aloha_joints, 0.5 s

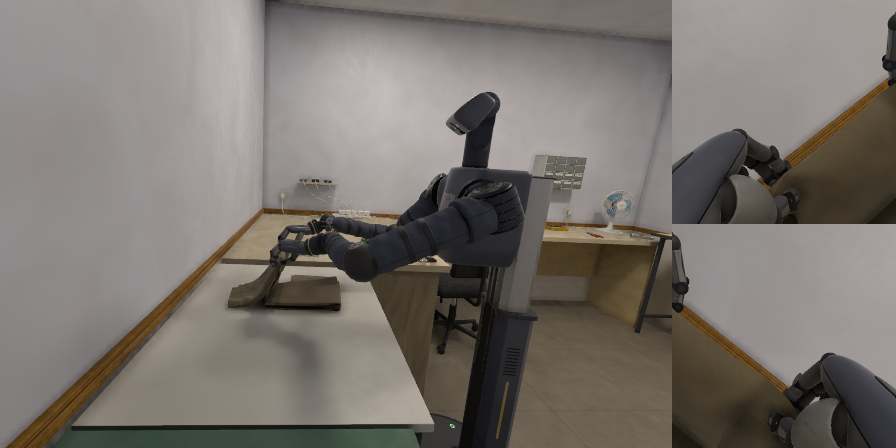R joints 28 38 -20 86 63 -34 -17, 678 -271 160, 47 26 -84, 79 31 53, 0, tips 21 46 121, 17 62 126, 3 56 125, -13 52 122, -27 53 109. L joints 64 10 -88 84 -4 -66 90, 651 -80 160, 52 -13 -84, -84 8 -53, 2, tips 20 -45 121, 24 -63 127, 5 -61 126, -13 -55 123, -28 -55 110. Torso joints 745. Base. Camera 389 968 532, 6 -98 -20, -100 -8 6
[1.120, 0.173, -1.533, 1.473, -0.078, -1.147, 1.570, 0.03, 0.020, -0.045, 0.121, 0.024, -0.063, 0.127, 0.005, -0.061, 0.126, -0.013, -0.055, 0.123, -0.028, -0.055, 0.110, 0.480, 0.669, -0.350, 1.504, 1.096, -0.593, -0.291, 0.00, 0.021, 0.046, 0.121, 0.017, 0.062, 0.126, 0.003, 0.056, 0.125, -0.013, 0.052, 0.122, -0.027, 0.053, 0.109, 0.745, 0.000, 0.000, 0.000]

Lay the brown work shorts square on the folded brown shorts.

[1.105, 0.179, -1.534, 1.518, -0.092, -1.185, 1.573, 0.00, 0.020, -0.068, 0.108, 0.020, -0.040, 0.117, 0.005, -0.049, 0.121, -0.013, -0.054, 0.122, -0.028, -0.055, 0.110, 0.438, 0.693, -0.332, 1.553, 1.087, -0.591, -0.263, 0.00, 0.020, 0.071, 0.107, 0.020, 0.038, 0.117, 0.004, 0.047, 0.120, -0.013, 0.052, 0.122, -0.027, 0.053, 0.109, 0.746, 0.000, 0.000, 0.000]
